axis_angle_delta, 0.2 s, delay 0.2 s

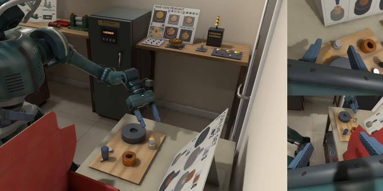R 300 -215 264, 27 81 -51, 91 -4 42, 110. L 574 150 104, 64 -42 -64, -54 -84 1, 62. Camera 865 -624 700, -34 80 -50, 92 40 3

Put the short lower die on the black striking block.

right position: 0.0 0.0 0.0; rotation: 0.86 0.10 0.49 0.1
left position: 1.5 -1.7 -2.2; rotation: 0.40 0.75 0.53 0.3
